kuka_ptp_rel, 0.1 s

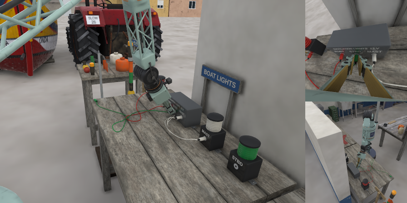R joints 45 60 101 30 -22 -162, 682 -743 66, 30 -56 -77, -94 -2 -34, 14. Torso joints 246. Camera -251 -225 599, 83 -36 -42, -39 -92 3

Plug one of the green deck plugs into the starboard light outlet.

PTP_REL {A1 0.23, A2 0.13, A3 -0.49, A4 0.08, A5 0.37, A6 -0.31}
GRIP(0.0)
